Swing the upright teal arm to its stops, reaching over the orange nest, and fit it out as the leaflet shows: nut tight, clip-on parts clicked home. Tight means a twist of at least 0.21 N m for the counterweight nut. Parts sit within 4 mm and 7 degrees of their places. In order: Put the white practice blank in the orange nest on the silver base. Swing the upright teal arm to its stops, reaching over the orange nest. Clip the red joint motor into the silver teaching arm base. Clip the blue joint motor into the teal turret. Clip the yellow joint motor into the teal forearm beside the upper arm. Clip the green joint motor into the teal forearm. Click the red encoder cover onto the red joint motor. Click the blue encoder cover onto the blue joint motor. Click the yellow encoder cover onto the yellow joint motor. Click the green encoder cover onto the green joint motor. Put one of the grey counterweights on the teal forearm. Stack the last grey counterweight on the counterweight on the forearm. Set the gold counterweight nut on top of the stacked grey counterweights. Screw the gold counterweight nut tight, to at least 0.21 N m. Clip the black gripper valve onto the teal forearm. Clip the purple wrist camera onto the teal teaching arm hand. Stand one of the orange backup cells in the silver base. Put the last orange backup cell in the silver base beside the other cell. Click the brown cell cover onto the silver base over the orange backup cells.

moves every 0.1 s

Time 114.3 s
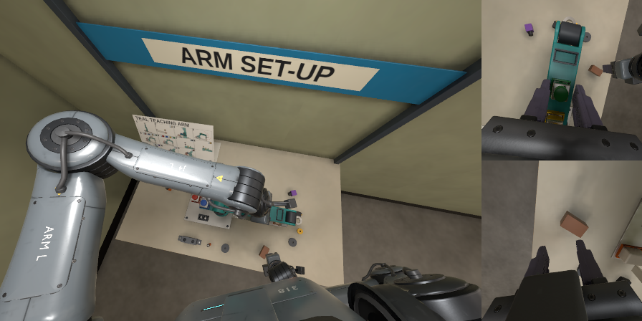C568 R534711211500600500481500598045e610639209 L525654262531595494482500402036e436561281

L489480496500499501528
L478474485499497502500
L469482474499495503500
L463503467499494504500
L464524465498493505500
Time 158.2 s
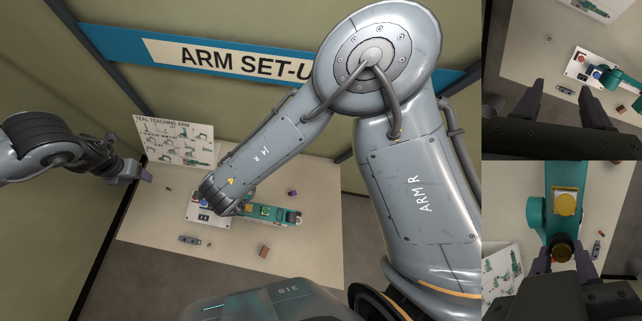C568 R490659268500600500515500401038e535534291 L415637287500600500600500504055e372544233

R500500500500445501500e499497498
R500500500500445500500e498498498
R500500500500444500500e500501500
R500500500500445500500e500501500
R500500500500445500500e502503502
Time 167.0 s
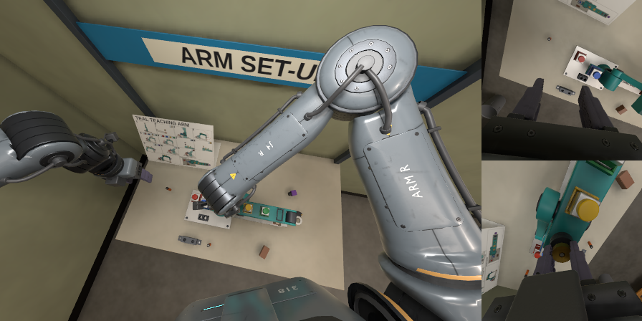C568 R490659268500600500529500404027e541543297 L415636287500600500600500504055e372544233

R501500500500555500500e507512506
R501500500500555500500
R501500500500556500500
R501500500500556500500
R500500499500555500500e504511503
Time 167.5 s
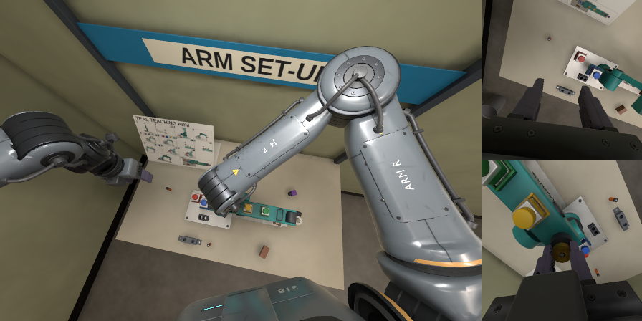C568 R490660269500600500431500428027e545552301 L415637287500600500600500504055e372544233

R500500499500555500500
R500500499500555500500
R500500499500555500500
R500500499500555500500e503511502
R500500499500555500500
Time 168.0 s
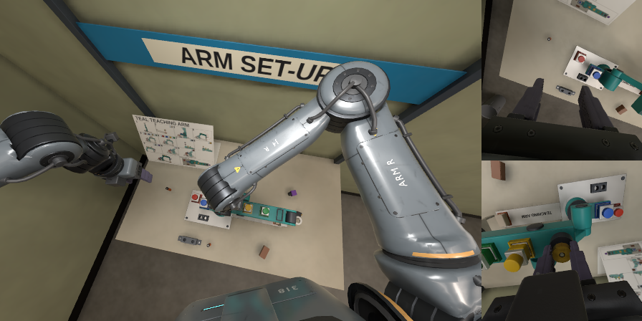C568 R490659269500600500403500524027e547558302 L415636287500600500600500504055e372544233

R500500499500556500500
R500500499500556500500e499498500
R500500499500555500500
R500500499500555500500e500505500
R499500499500555500500e499497500
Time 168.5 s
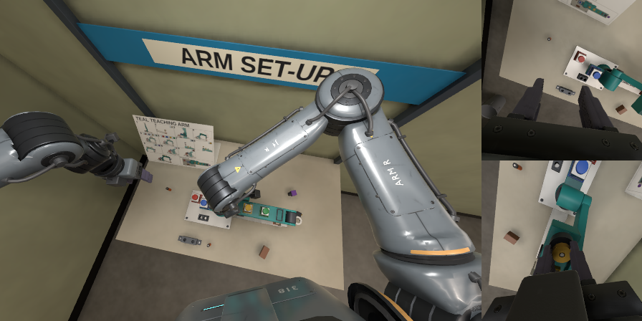C569 R489658266500600500463500593027e546559300 L413635284500600500600500504055e370543229

R499500499500555500500e497495499
R499500500500556500500
R499500500500556500500
R499500500500543500500e502508501
R499500500500520500500
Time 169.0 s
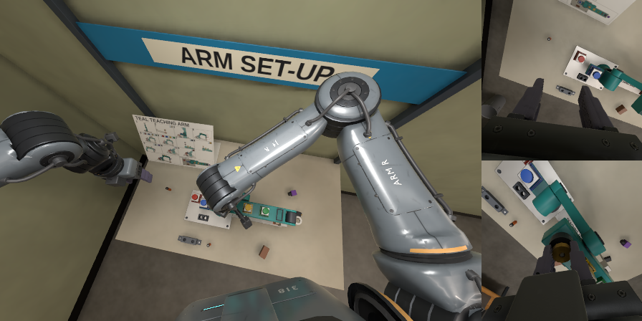C568 R491659268500600500566500575027e548563303 L415637287500600500600500504055e372544233

R499500500500505500500
hold
hold
R499500500500500500511
hold
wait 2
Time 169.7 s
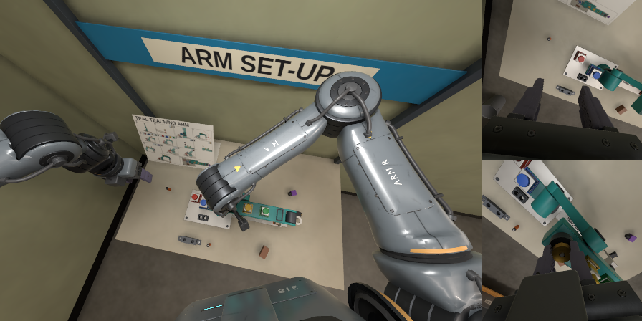C568 R490659268500600500569500572031e548563303 L415636287500600500600500504055e372544232

R500500500
hold
R501500500500487500500
R500500500500464500500
R500500500500449500500e497487499
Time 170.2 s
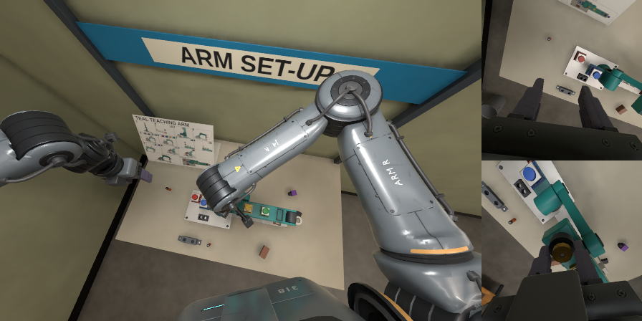C568 R490659268500600500549500587038e548562303 L415636287500600500600500504055e372544233

R500500500500445500500
R500500500500444500500
R500500500500444500500e497487498
R500500500500444500500
R500500500500444500500
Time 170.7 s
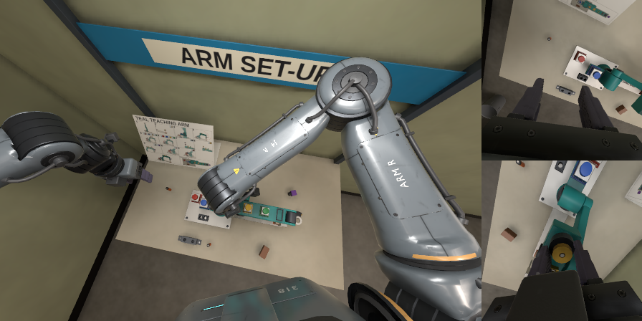C568 R490660268500600500457500590038e546555302 L415637287500600500600500504055e372545233

R500500500500444500500e495486496
R500500500500444500500
R500499500500444500500
R500499500500444500500e494485495
R500500500500444500500
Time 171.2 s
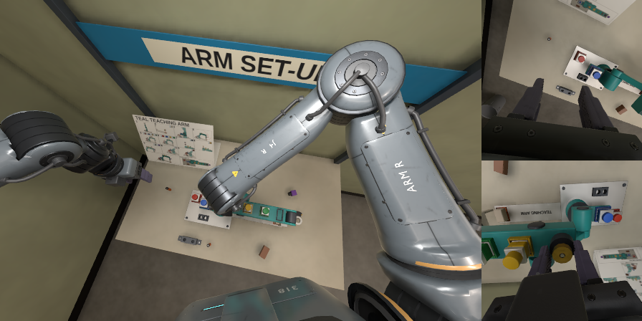C568 R490659268500600500400500495038e543547299 L415636287500600500600500504055e372544233

R500500501500444500500
R500500500500444500500e492486493
R500500500500444500500
R500500500500444500500
R500500500500444500500e492485492
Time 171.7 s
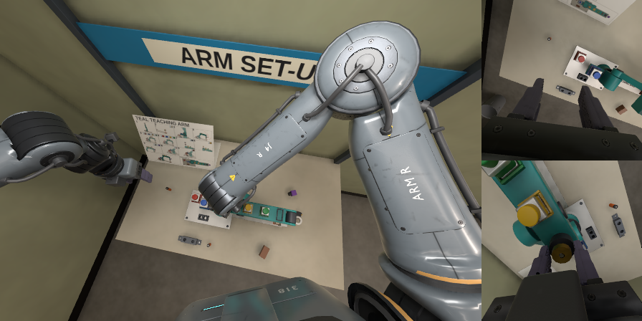C568 R490660268500600500457500410038e538540296 L415637287500600500600500504055e372544233

R500500500500444500500
R500500500499444500500
R500500500499444500500e492486490
R500499500500444500500e497494496
R500500500500457500479
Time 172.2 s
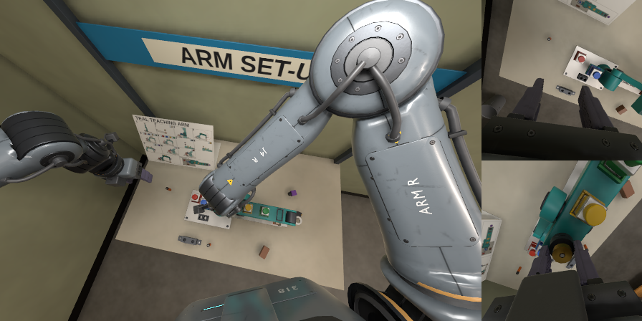C568 R490660268500600500559500419038e534534291 L415637287500600500600500504055e372544233

R500500500500480500500
R500500500500495500500
hold
R500500500
hold
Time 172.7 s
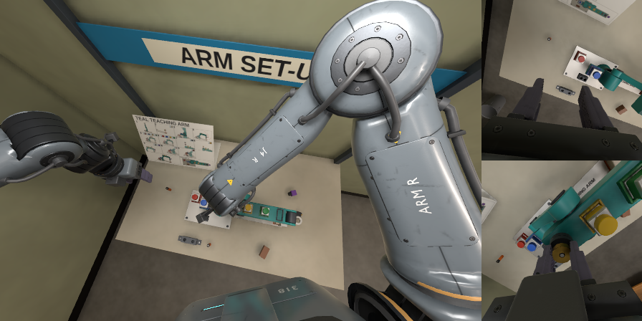C568 R490660268500600500573500431027e534534291 L415637287500600500600500504055e372544233

R500500500500513500490
R500500500500536500500
R500500500500551500500
R500500500500555500500
R500500500500555500500
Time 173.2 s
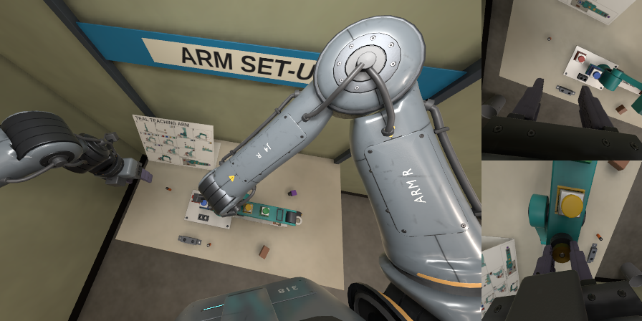C568 R490660268500600500503500400027e538539295 L415637287500600500600500504055e372544233

R500500500500555500500e509512508
R500500500500556500500
R500500500500556500500
R500500500500556500500e507512506
R500500500500556500500
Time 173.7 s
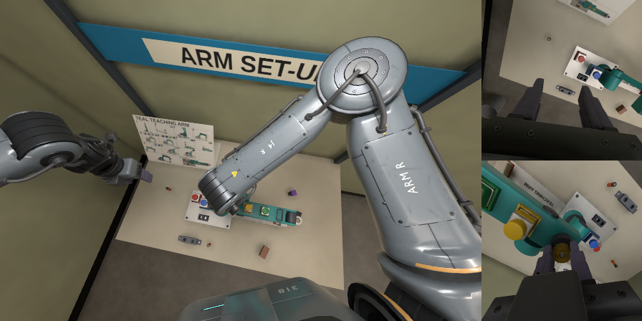C568 R490660268500600500414500449027e542547299 L415637287500600500600500504055e372544233

R500500500500555500500
R500500500500555500500e504513503
R500500500500556500500
R500500500500556500500
R500500500500556500500
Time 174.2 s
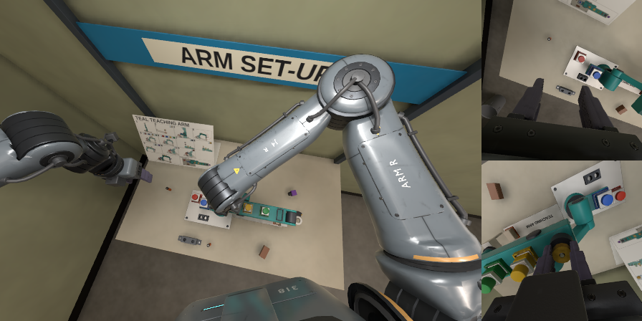C568 R490660268500600500413500550027e546554301 L415636287500600500600500504055e372544233

R500500500500555500500e503511502
R500500500500551500500
R500500501500544500500
R500500501500535500500
R500500501500528500500
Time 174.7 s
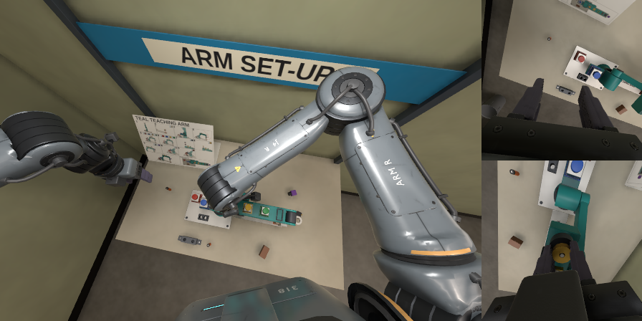C568 R490660269500600500478500598027e548560303 L415637287500600500600500504055e372544233

R500500501500519500500
R500500501500509500500
hold
hold
R500500501500506500500
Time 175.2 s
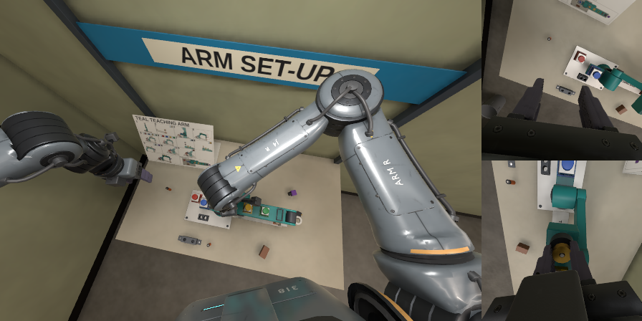C568 R490660269500600500491500600027e548562303 L415637287500600500600500504055e372544233

R500500501500509500500e500498500
R500500501500507500500
hold
hold
R500500501500499500500
R500500501500498500516
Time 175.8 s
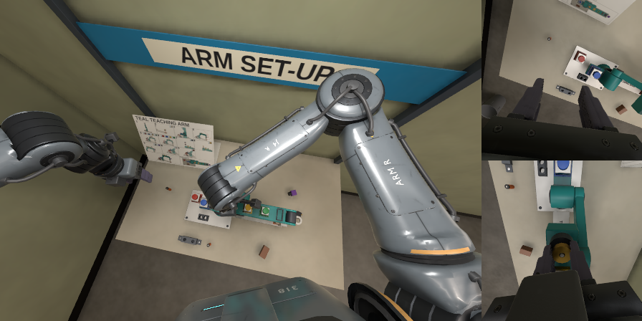C568 R490660269500600500497500600027e548561303 L415637287500600500600500504055e372544233

R500500501500497500500
hold
hold
R500500499
hold
R500498499
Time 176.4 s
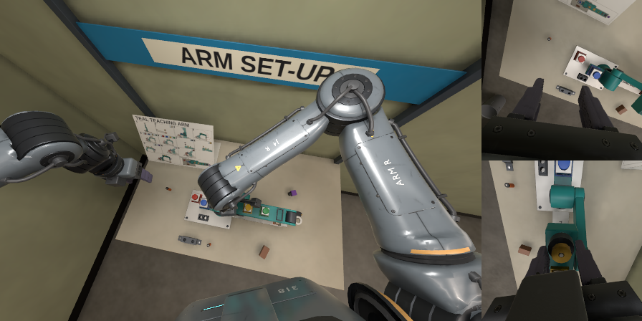C568 R491660269500600500495500600043e548561303 L415637287500600500600500504055e372544233

R499491500
R500483502499501501515e505483499
R506477511494503506500e536482504
R514477520488505512500
R527492529487508515500
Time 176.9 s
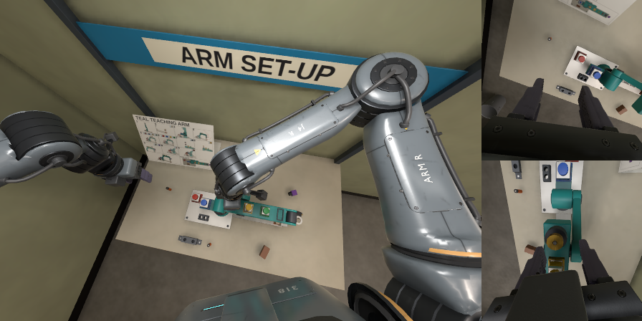C568 R493650273490599491499509600058e564555304 L415636287500600500600500504055e372544232

R537510533488510516500
R545521530492510514500
R550524526496510510500e578520474
R552525521499510507500e566515469
R553525516500510504500e556513467
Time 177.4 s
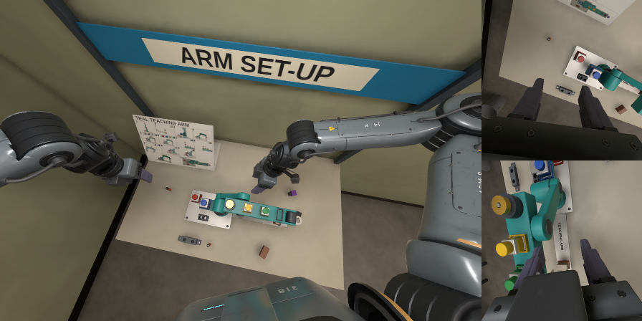C568 R518660289466592483514522596058e610568293 L415636287500600500600500504055e372544232

R555528510501509502500e548513465
R555530506502508500500e542512464
R553534501503508498500e533511467
R551537496503508496500e527510470
R549539491503507494500e520509475
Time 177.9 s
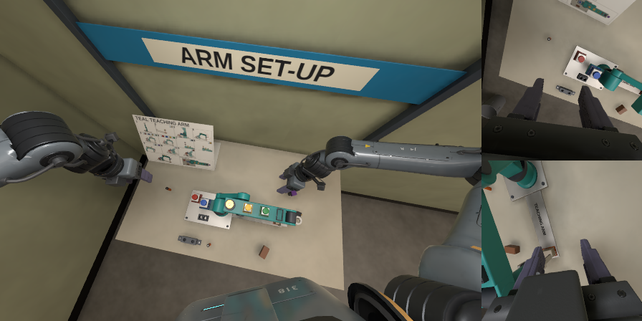C568 R547678291465593492529519594058e632574275 L415637287500600500600500504055e372544232

R546542486503506492500e516512478
R540545481503505491500e510517483
R535548475503504490500e504520489
R530548471502503489500e500523493
R527546467501503489500e497525495
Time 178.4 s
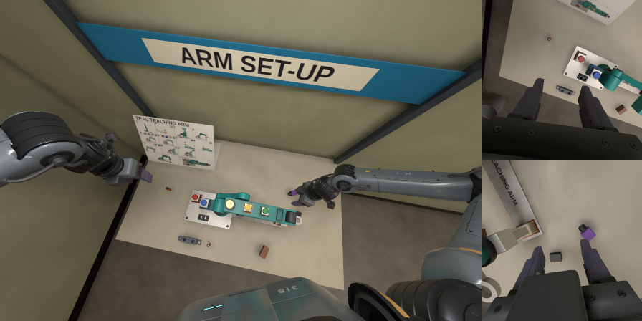C568 R569703279481598499539508592058e636584266 L415637287500600500600500504055e372544233

R527545465501503489500
R527543464500502489500e495526495
R523538469500501491500
R516532476500500494500
R509524487500500496500
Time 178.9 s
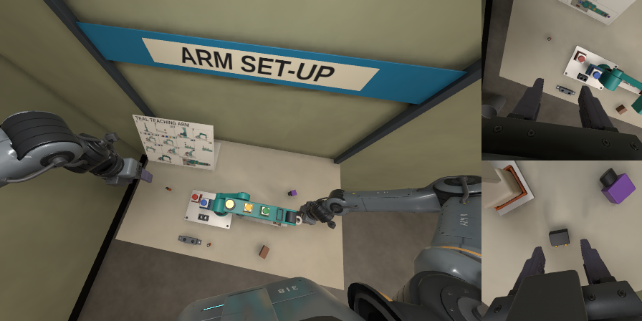C568 R582726262499600500543501590058e633597265 L415637287500600500600500504055e372544233

R503516495
R500507500
R501502501
hold
hold
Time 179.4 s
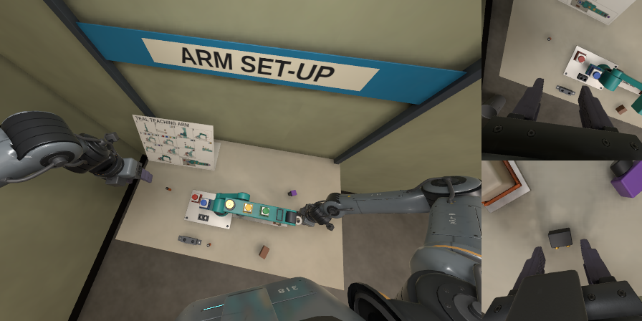C568 R583730261500600500543500590058e631600265 L415637287500600500600500504055e372544233

R500503500
R500507500
R500511500
R500513500
R500510500
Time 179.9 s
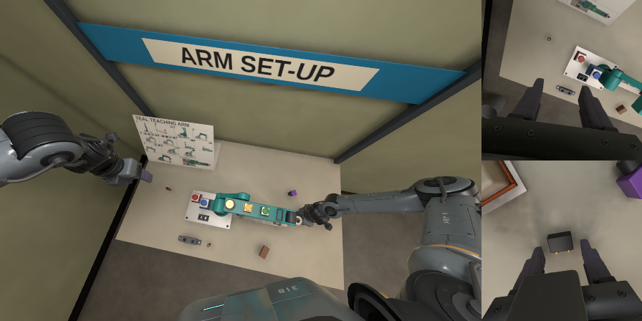C568 R583734260500600500543500590058e629603266 L415637287500600500600500504055e372544233

R500506501
hold
hold
R500500499500500500465
hold
hold
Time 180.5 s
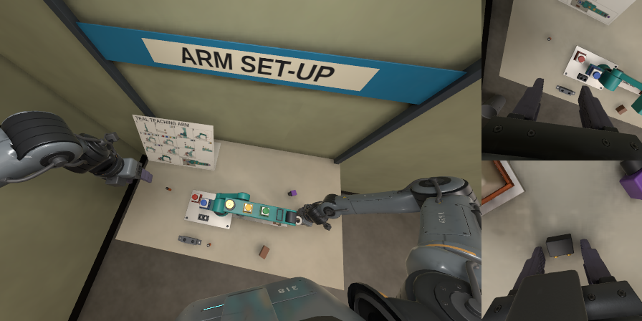C568 R583736261500600500543500590058e628604266 L415637287500600500600500504055e372544233

hold
hold
hold
hold
hold
R500491500
